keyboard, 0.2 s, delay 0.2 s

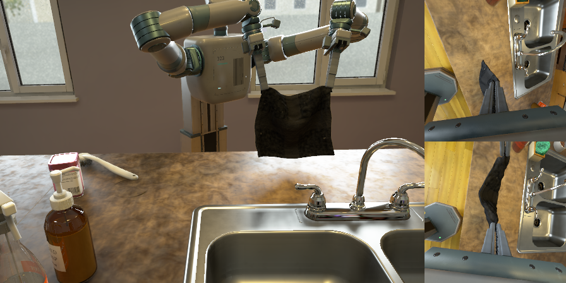R 169 247 1122, 20 94 -26, -4 -26 -97, 4. L 388 247 1117, -22 89 -40, -3 -42 -91, 3. Camera 1541, -1 37 93, 100 3 0

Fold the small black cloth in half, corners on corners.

R> z2 L> x3
